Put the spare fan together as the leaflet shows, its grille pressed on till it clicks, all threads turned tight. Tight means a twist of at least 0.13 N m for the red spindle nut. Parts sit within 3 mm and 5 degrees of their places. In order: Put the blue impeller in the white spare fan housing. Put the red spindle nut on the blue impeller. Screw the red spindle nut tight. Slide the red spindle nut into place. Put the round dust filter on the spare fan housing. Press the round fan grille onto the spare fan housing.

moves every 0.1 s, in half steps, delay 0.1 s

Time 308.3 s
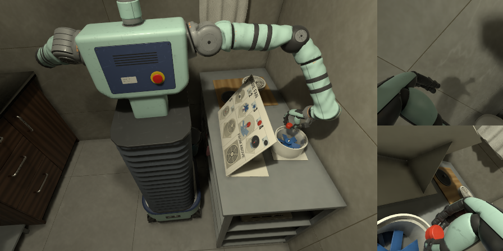C548 R611672395499600500467500594022t513520604i520554606m505555605e586581414 L399635508500600500508500400081t513510603i518411604m503411605e334602453

R503540479t500502500
R500528496t500506499i499498499m500497499
Rt500507499i499497499m500496499
Rt500506499
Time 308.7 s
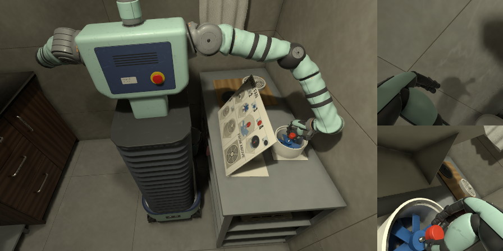C548 R612678392499600500468500595021t513521604i520554605m505555605e585588410 L399635508500600500508500400081t513510603i518411604m503411605e334602453

Rt501505499m500497499
R497500501t501504499i500498499
R497510501t501503500i500499500
R496522502t500503500m500498500
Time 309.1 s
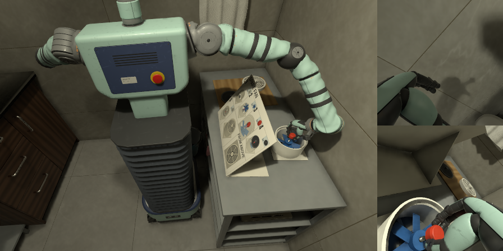C548 R612679392500600500468500595021t513520604i520553605m505555605e585589410 L399635508500600500508500400081t513510603i518411604m503411605e334602453

R496522502t500505499m500497499
R497518501i500498499
R498516499t500504499m500498499
R498512499
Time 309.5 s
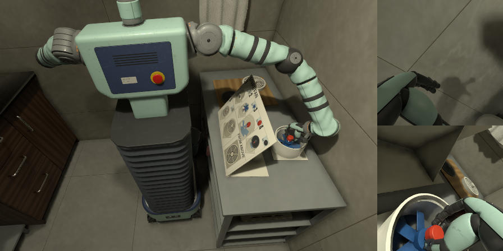C548 R611684393500600500468500595021t513520604i520554605m505555605e584594409 L399635508500600500508500400081t513510603i518411604m503411605e334602453

R498506499t500503500i499499500
Rt500505499
Rt500506499i499498500m500497499
hold
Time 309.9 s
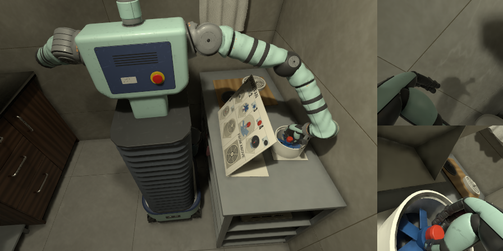C548 R611686392500600500468500595022t513520605i520554605m505555605e583595408 L399635508500600500508500400081t513510603i518411604m503411605e334602453

R498498499500502500500t500504500i500499500m500498500
R501496498500512500500t500501500m500499500
R504496498500528500500t500501500
R503496499498558499500t500501500m500499500
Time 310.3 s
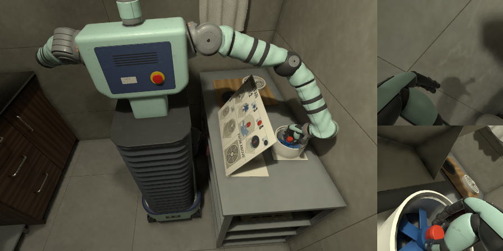C548 R612686392500600500475500597022t513520605i520554606m505556606e583594408 L399635508500600500508500400081t513510603i518411604m503411605e334602453

R501496498498584499500i500499500e510472519
R499496497500594500500t500501500
R498496499500596500500
R498496499500596500500m500498499
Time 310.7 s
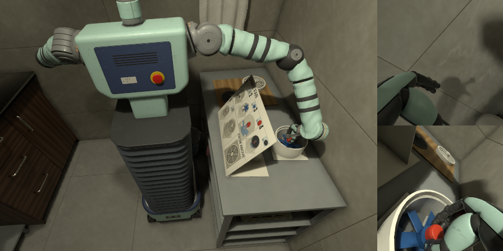C548 R612686392499600500546501589023t513520605i520554606m505556606e586587413 L399635508500600500508500400081t513510603i518411604m503411605e334602453

R499496497501596498500i499498499e505474531
R499496497501596498500
R499496497498590499500t500498500i499500499m500500499
R498496499498564499500t500492499i499509499m499506499
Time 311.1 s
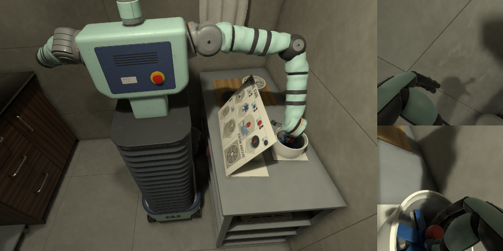C548 R612686392500600500593500536023t513520605i520554605m506556606e587581419 L399635508500600500508500400081t513510603i518411604m503411605e334602453

R498496499500534500500i499511499m499508499
R498496499500494500500t500496500i500510500m499507499
R499496497500456500500t500501500i501504500m500503500
R501498498500424500500i501500501
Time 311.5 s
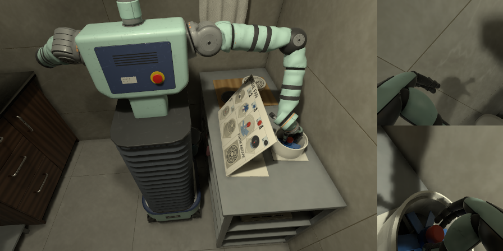C548 R612686392500600500595500531038t513514604i519564605m505564604e587581419 L399635508500600500508500400081t513510603i518411604m503411605e334602453

R500498500500402500500m501499501
R498496499500392500500
R497496498502390501500i500499500e492542474
R497496498502390501500
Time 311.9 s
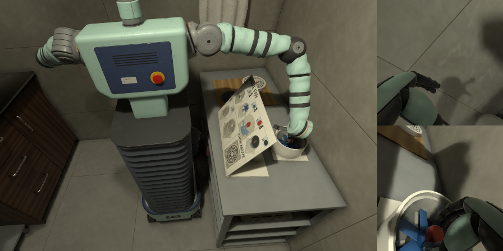C548 R612686392500600499539501592035t513516604i520564606m506563605e585588413 L399635508500600500508500400081t513510603i518411604m503411605e334602453

R498498499500392500500t500502500i500497500m500498500
R498496499500394500500t500507499i500496499m500496499
R498496499500400500500t500501500i500498500m500498500
R498496499500438500500t500508499i500496499m500496499
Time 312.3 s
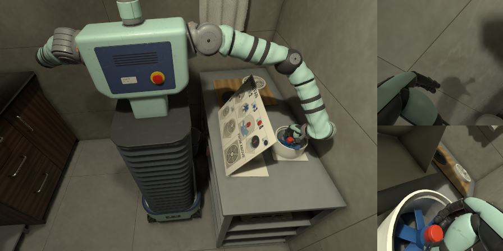C548 R612686392500600500460501592029t513519604i520560605m506560605e583595408 L399635508500600500508500400081t513510603i518411604m503411605e334602453

Rt500499500i500501500m500501500
hold
Rt499498501
R498496499500500500500t499498501
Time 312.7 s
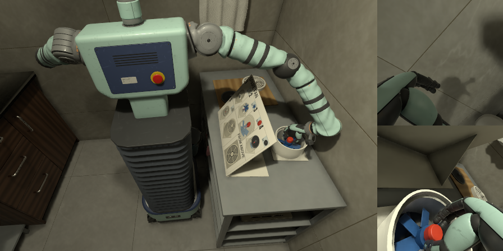C548 R612686392500600499452500588030t513518604i520561605m506561605e583596408 L399635508500600500508500400081t513510603i518411604m503411605e334602453

R498498499t499499500
R498498499500502500500t500506500i500496501m500496501
R499496497500506500500m500496500
R500496496500510500500i500496500m500495500
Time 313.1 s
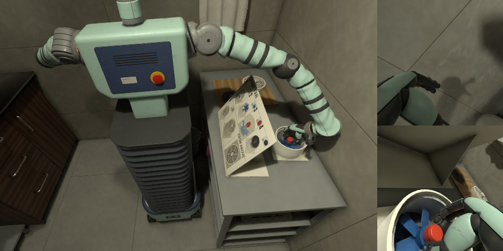C548 R612686392500600499454500589027t513520605i520559606m506559606e583596407 L399635508500600500508500400081t513510603i518411604m503411605e334602453

R499498497500516500500t500505499i500499499m500499499
R498496499500540500500t501512496i499496498m499496498
R497496501501576498500t501510497e510476515
R497496501501600498500t502513496i499494499m500495498
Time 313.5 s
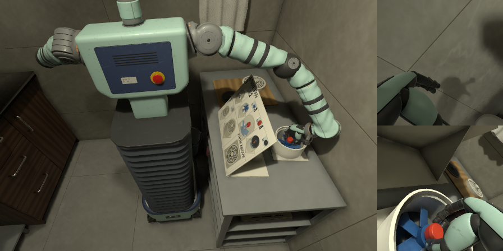C548 R612686392500600500486500599021t512523604i520557605m505557604e584593409 L399635508500600500508500400081t513510603i518411604m503411605e334602453

R499496502500608500500t503520493i499491498m500491497
R498496503500608500500t504528489i499486496m500487495
R498494503500608500500t504528488
R499494502500608500500i498486496m499486495e507468536
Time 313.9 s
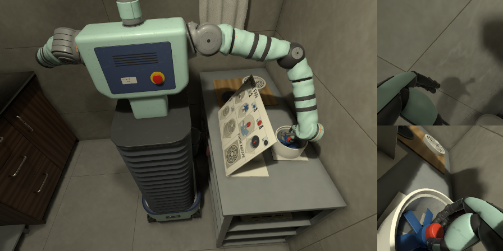C548 R612686392500600500555500583019t512524604i520556605m506556604e586585414 L399635508500600500508500400081t513510603i518411604m503411605e334602453

R499496502500608500500t503524491i498489497m499488496
R497494501500588500500t501513496i499494498m500494498
R496494500498554499500t499500500i501500500m501500500
R497496501498514499500t500499500i500501500m501501500
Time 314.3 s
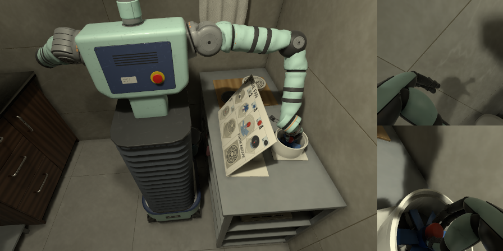C548 R612686392500600500597500523021t512524604i521556605m506557605e587580420 L399635508500600500508500400081t513510603i518411604m503411605e334602453

R498496499500474500500t500498500i500501500m500501500
R498496499500438500500t501498500i500502500m500502500
R501496498500410500500t500498500i500502500m500502500
R501496498500396500500t500494500i500505500m500505500
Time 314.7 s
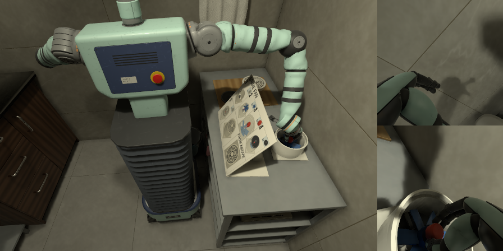C548 R612686392500600500585500552025t513521604i521558605m506559605e586583416 L399635508500600500508500400081t513510603i518411604m503411605e334602453

R498496499500392500500t500494500m500504500
R498498499502390501500t500496500i499503500e490540473
R499498497502390501500
R498496499500392500500t500504500i499499500m499499500
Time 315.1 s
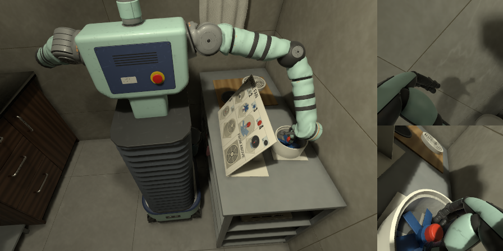C548 R612686392500600500519500598034t513516604i520562605m506563605e584591410 L399635508500600500508500400081t513510603i518411604m503411605e334602453

R498496499500392500500t501512498i499495499m499495499
R498496499500420500500t500505500i500496500m500495500
Rt500503500i500496500m500496500
R498496499500500500500t500496501i501497501m500496501
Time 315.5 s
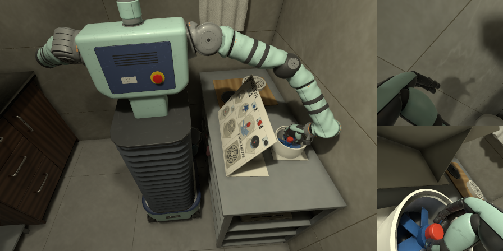C548 R612686392500600500454500589025t513521604i520559605m505559605e582596407 L399635508500600500508500400081t513510603i518411604m503411605e334602453

R498496499500514500500t500505499i500499500m500498499
R498496499500540500500t501519494i499493498m500492497e504490509
R497496501500578500500t503532487i498486495m499486493
R499496502500602500500t503527489i498488496
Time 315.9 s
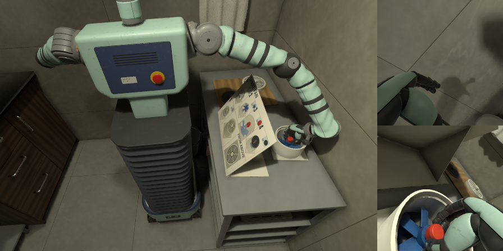C548 R612686392500600500476500597020t513524604i520556605m505557605e584593409 L399635508500600500508500400081t513510603i518411604m503411605e334602453

R499496502500608500500t503529487i498486495m499484493
R497494501500608500500t503530487i498485495m500483494
R497494501500608500500t503526489i499486495m500485494e509468533
R498496499498606499500t502523491i499488497m500488496
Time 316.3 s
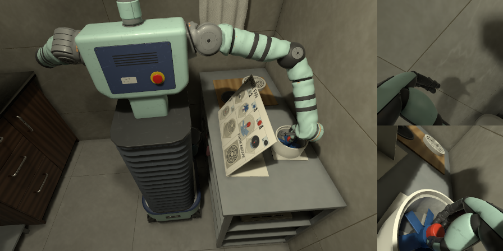C548 R612686392500600500556500583018t513525604i519555605m505557605e586585414 L399635508500600500508500400081t513510603i518411604m503411605e334602453

R498496499498606499500t502518494i499492498m500490497
R497494501500588500500t500509497i499496499m500495498
R496496500500556500500t500501500i499500500m500499500
R498496499500514500500t500499500i500501500m500501500
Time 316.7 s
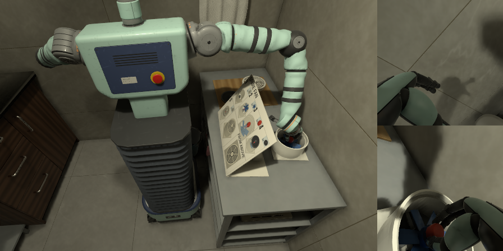C548 R612686393500600500597500523020t512524604i520556605m505558605e587579420 L399635508500600500508500400081t513510603i518411604m503411605e334602454

R499496497500474500500t500499500i500501500m500501500
R499496497500440500500t501499500i500501500m500501500
R500496500500410500500t500498500i500502500m500502500
R501496498500394500500t499492500i500506500m500506500
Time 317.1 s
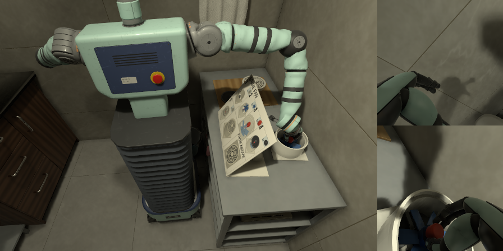C548 R612686393500600500580500560025t514521604i520558605m505560605e586583416 L399635508500600500508500400081t513510603i518411604m503411605e334602453

R499496497500392500500t499492500e494540471
R499498497500390500500i500503500m500503500
R498498499502390501500t500498500m500499500
R498496499502392501500t500505500i500499500
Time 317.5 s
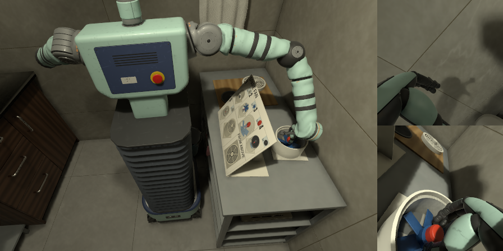C548 R612686392500600499519501598037t513514604i520563605m505564605e584591410 L399635508500600500508500400081t513510603i518411604m503411605e334602453

R498496499500392500500t501516497i499494499m500494498
R499496497500418500500t500504500i500498500m500498500
R498496499500462500500t501514497i499492499m500492498
Rt499495501i500501501m500501501
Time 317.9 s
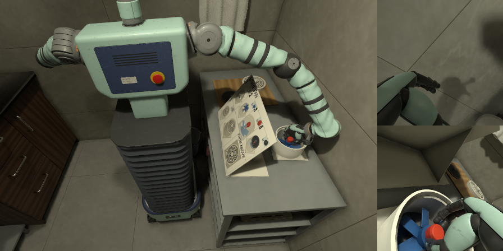C548 R612686392500600500452500588025t514522604i520559605m505559605e582596407 L399635508500600500508500400081t513510603i518411604m503411605e334602453

Rt499494501
Rt498492501i501504501
Rt499496500
Rt500503500i500496500m500497500
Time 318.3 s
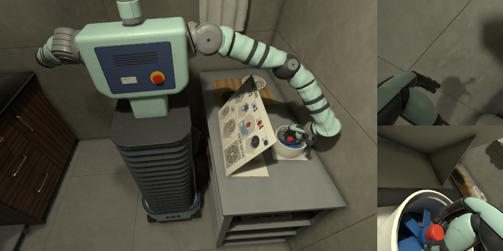C548 R612686392500600500452500588032t512516605i520561606m505561605e582596407 L399635508500600500508500400081t513510603i518411604m503411605e334602453

R500496500500504500500t501506499i500496499m500498499
R501498503500508500500t502519495i499490497m500492497
R501498503500512500500t500504500i500498500m500497500e500504509
R499496502500524500500t500511498i499495499m500496499
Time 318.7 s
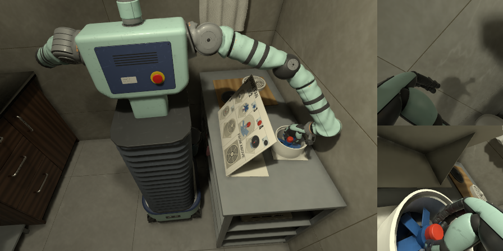C548 R613686392499600500457500590022t513522604i520556605m505556604e582597407 L399635508500600500508500400081t513510603i518411604m503411605e334602453

R497496501501558498500t502525491i498487496m500490496
R497496501501592498500t505538481i497480492m499483492
R497496501500606500500t505533484i498483493m499485493
R498496499500608500500t504530487i498483494m499485494
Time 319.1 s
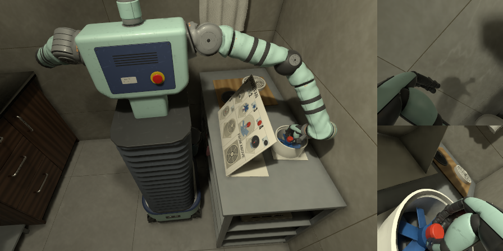C548 R612686393500600500517500599018t513524604i519555605m504556604e585590410 L399635508500600500508500400081t513510603i518411604m503411605e334602453

R498496499500608500500t503525490i499486496m500488496
R498494499500606500500t503520493i498488497m501490497e507466536
R498496499500606500500t502515496i498491498m501493498
R498496499500602500500t502509498i499494499m500495499
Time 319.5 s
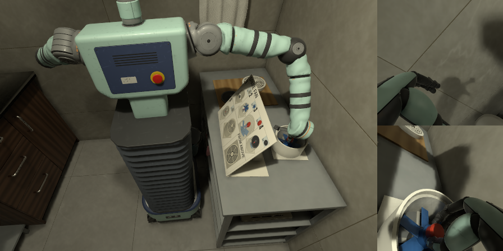C548 R612686393500600501584500554019t513524604i520555605m505556605e586583417 L399635508500600500508500400081t513510603i518411604m503411605e334602453

R497496498500572500500t500504499i500498499m499498499
R497496498497534501500t500500499i500500499m499500500
R498496499497494501500i500501500m499501500
R498496499500456500500t500499500i500501500m500501500
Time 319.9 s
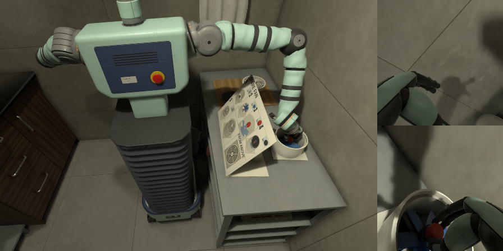C548 R612686393499600500597501523022t512522604i521556605m504557605e587579419 L399635508500600500508500400081t513510603i518411604m503411605e334602453

R501496498501424498500t500498500i500502500m500502500
R501496498501402498500t500494500i500505499m500506499
R499498497500392500500t500493500i500506500m500506500
R499498497500390500500t500495500i499505500m501503500e492540474
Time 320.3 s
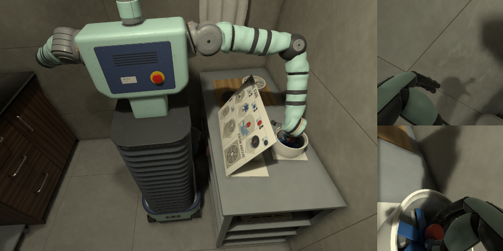C548 R612686393500600500566500575029t512519604i521560605m504561605e586585413 L399635508500600500508500400081t513510603i518411604m503411605e334602453

R498496499502390501500
R497496501502390501500t500503500i499498500m501498500
R499496497500392500500t501506500
R499496497500400500500t502516498i499492499m500494499
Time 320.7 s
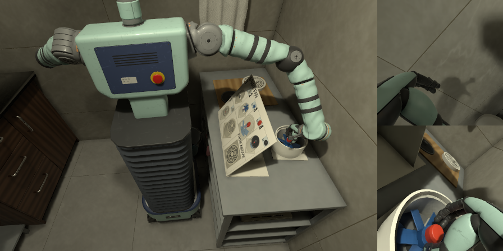C548 R612686393500600500478500598032t512517604i520562605m505562605e583594408 L399635508500600500508500400081t513510603i518411604m503411605e334602453

R499496497500442500500t500503500i500497500m500496500
R498496499500488500500t500497500i500496500m500496500
R497496501500510500500t500501500i501500500m500500501
R497496501498526499500t501518495i499492498m500493497
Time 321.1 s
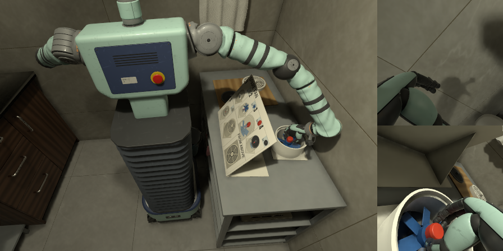C548 R612686392500600500457500590025t513520604i520558605m505558605e583596407 L399635508500600500508500400081t513510603i518411604m503411605e334602453

R497496501500560500500t503534486i498485495m499486494e507480511
R497498501500592500500t505539480i498481493m499482491
R498496499500606500500t505536481m499483492
R498496499500608500500t505534483i498481493m500482492e510466527
